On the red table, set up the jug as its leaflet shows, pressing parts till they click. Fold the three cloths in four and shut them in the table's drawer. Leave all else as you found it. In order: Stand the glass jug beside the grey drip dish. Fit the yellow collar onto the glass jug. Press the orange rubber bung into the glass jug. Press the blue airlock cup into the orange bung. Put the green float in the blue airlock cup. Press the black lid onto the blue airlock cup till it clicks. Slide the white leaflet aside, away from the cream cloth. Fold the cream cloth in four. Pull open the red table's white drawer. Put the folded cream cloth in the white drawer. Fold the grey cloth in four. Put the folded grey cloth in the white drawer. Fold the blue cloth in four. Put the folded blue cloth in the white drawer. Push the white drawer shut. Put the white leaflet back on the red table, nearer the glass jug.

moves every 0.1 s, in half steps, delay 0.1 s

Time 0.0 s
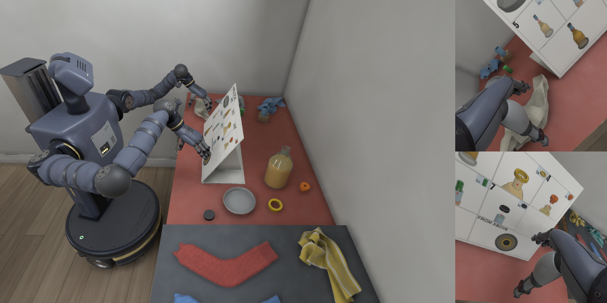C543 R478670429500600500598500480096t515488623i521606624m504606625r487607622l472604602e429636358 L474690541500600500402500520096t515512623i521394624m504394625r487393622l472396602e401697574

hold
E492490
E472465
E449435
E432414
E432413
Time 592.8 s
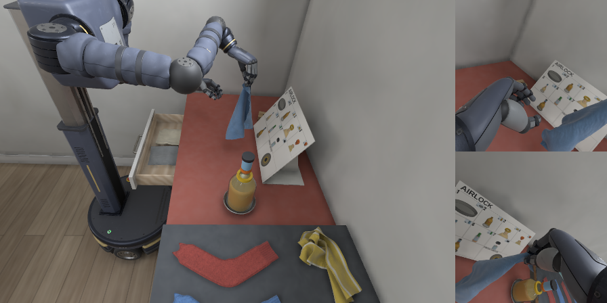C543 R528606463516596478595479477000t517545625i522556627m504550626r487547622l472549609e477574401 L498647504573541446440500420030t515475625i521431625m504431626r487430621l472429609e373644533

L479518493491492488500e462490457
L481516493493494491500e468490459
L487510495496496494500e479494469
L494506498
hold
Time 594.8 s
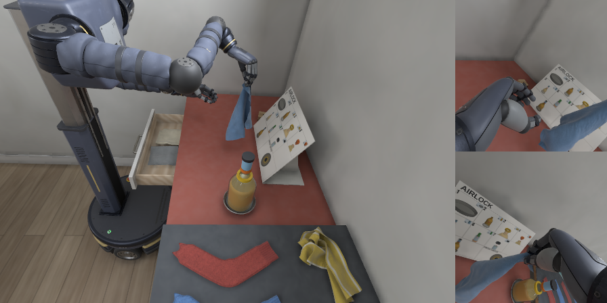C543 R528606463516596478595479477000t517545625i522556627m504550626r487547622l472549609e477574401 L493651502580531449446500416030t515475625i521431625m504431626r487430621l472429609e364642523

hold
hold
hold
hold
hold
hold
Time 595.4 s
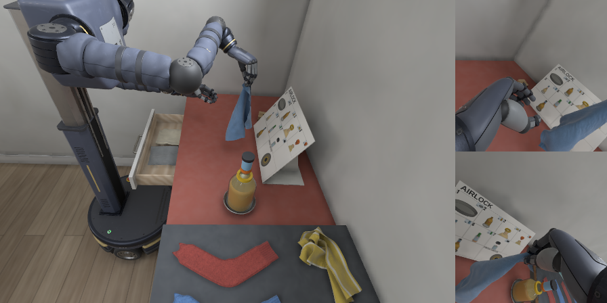C543 R528606463516596478595479477000t517545625i522556627m504550626r487547622l472549609e477574401 L493651502580531449446500416030t515475625i521431625m504431626r487430621l472429609e364642523

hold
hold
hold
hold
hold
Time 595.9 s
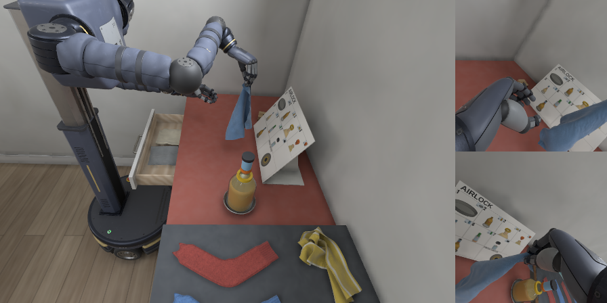C543 R528606463516596478595479477000t517545625i522556627m504550626r487547622l472549609e477574401 L493651502580531449446500416030t515475625i521431625m504431626r487430621l472429609e364642523

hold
R500500500499494502500
R497498501499488502500
R497498501499484502500
R497498501499482504500
R499500502499482504500
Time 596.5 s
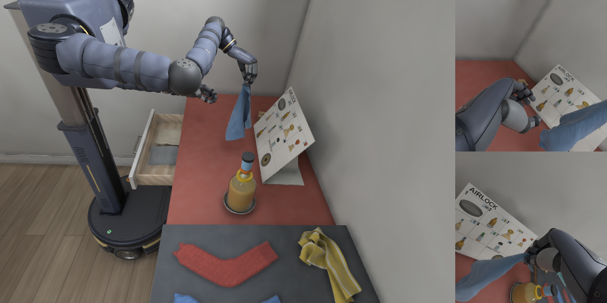C543 R527606463516596479597481486000t517545625i522556627m504550626r487547622l472549609e476574399 L493651502580531449446500416030t515475625i521431625m504431626r487430621l472429609e364642523

R499500502499480504500e499490480
R497500501499480504500
R497498501501480504500
R497498501500478506500
R499498502498478506500
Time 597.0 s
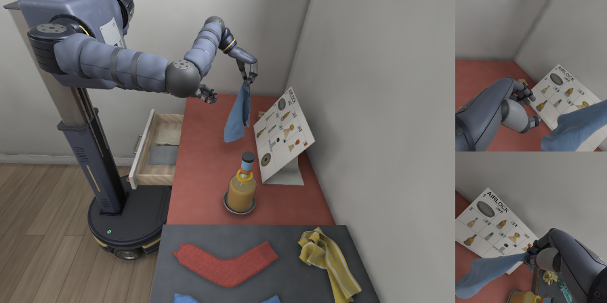C543 R527605464516597481599484504000t517545625i522556627m504550626r487547622l472549609e476573394 L493651502580531449446500416030t515475625i521431625m504431626r487430621l472429609e364642523

R499498502499478504500
R499498502501476504500
R497500503501476504500
R497500501499476504500
R497498501498474506500
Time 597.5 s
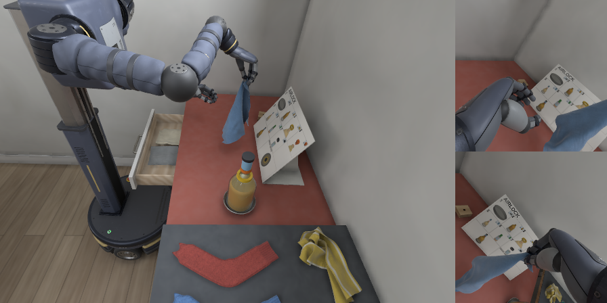C543 R526605465516597483596489526000t516545625i522555627m504550626r487547622l472549609e475573389 L493651502580531449446500416030t515475625i521431625m504431626r487430621l472429609e364642523

R499498502500474506500
R499498502500474506500
R497498503498474506500
R497498501499474504500
R497498501499474504500
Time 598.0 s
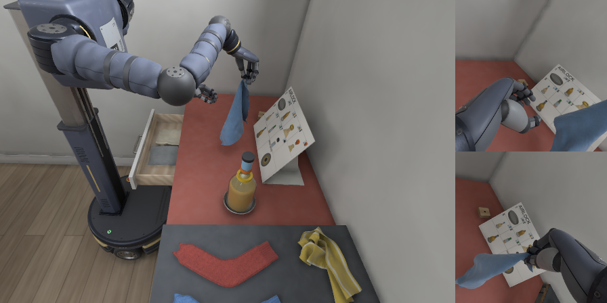C543 R526605466515598485587494549000t516545625i522555627m504550626r487547622l472549609e474573385 L493651502580531449446500416030t515475625i521431625m504431626r487430621l472429609e364642523

R497498503501472504500e495494483
R499498504501472504500
R499498502499472504500
R497500503499472504500
R497500503499472504500
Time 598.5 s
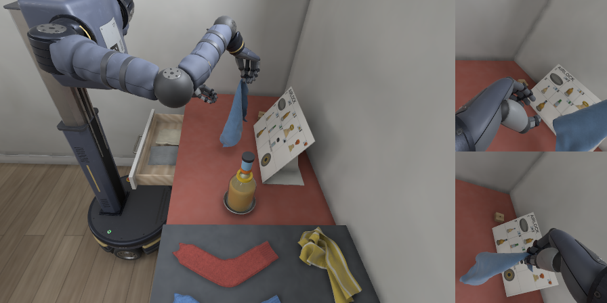C543 R526604466515598488572498570000t516545625i522555627m504550626r487547622l472549609e473572381 L493651502580531449446500416030t515475625i521431625m504431626r487430621l472429609e364642523

R497498501499472504500
R499498502501472504500
R499498502501472504500
R497500503499470502500
R497500503499470502500
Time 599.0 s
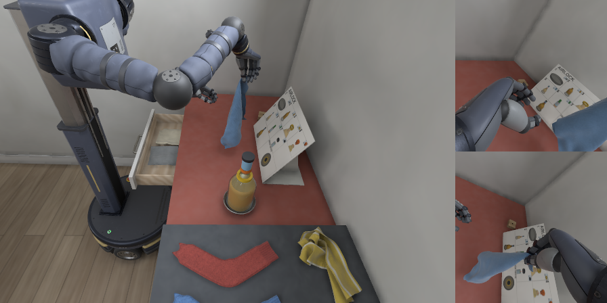C543 R525604467514599491550501586000t516545625i522555627m504550626r487547622l472549609e472573380 L493651502580531449446500416030t515475625i521431625m504431626r487430621l472429609e364642523

R497498503500472500500
R497498503500472500500
R497500501499472502500
R497498501499472502500
R497498503500472500500
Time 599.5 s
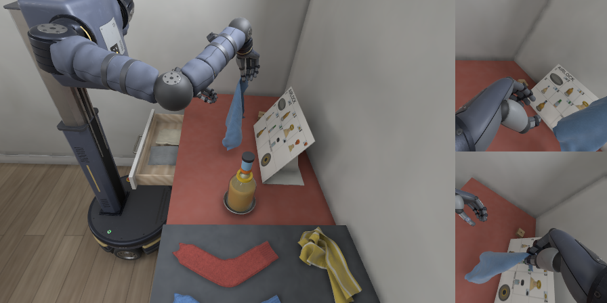C543 R524604468515599495525501597000t515545625i522555627m504550626r487547622l472549609e472575381 L493651502580531449446500416030t515475625i521431625m504431626r487430621l472429609e364642523

R497500503500472500500
R497500501500472500500
R499498502502472501500e503496510
R499498502502474501500
R497498501500474500500
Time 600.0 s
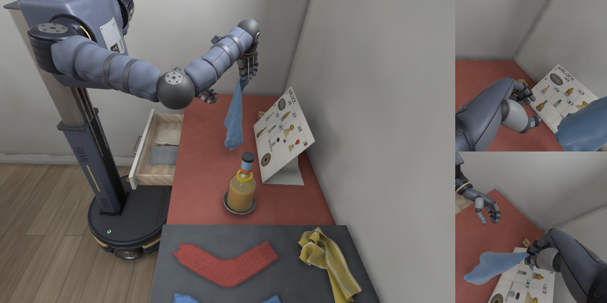C543 R524604469516599500499501600000t515545625i522554626m504551626r487547622l472549609e473575384 L493651502580531449446500416030t515475625i521431625m504431626r487430621l472429609e364642523

R497500503500474500500
R497500501500476500500
R497500501500476500500
R497498501501476498500
R499498502501476498500
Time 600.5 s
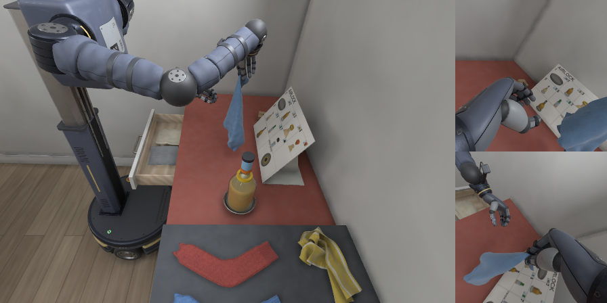C543 R523604469516599504476500597000t514545625i522554626m504551626r487547622l472549609e474576388 L493651502580531449446500416030t515475625i521431625m504431626r487430621l472429609e363642523

R499498502500478500500
R497498501500478500500
R497500501500478500500
R499500502500480500500
R499498502500482500500
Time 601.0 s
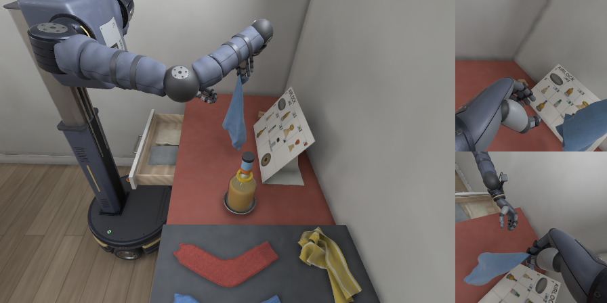C543 R523603470515599507456500590000t514545625i522554626m504551626r487547622l472549609e475575393 L493651502580531449446500416030t515475625i521431625m504431626r487430621l472429609e363642523

R497498501500482500500
R497498501500482500500
R499498502500482500500
R499500502500484500500
hold
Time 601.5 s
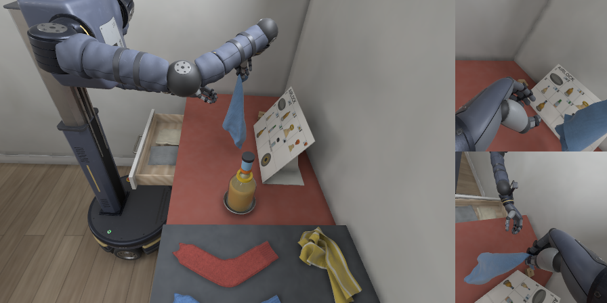C543 R522603470514599510441500581000t514545625i522554626m504551626r487547622l472549609e476574398 L493651502580531449446500416030t515475625i521431625m504431626r487430621l472429609e363642523

hold
hold
hold
hold
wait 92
R496498499500492500500 L501498498500506500500t500497500i500503500m500503500r500503500l500503500
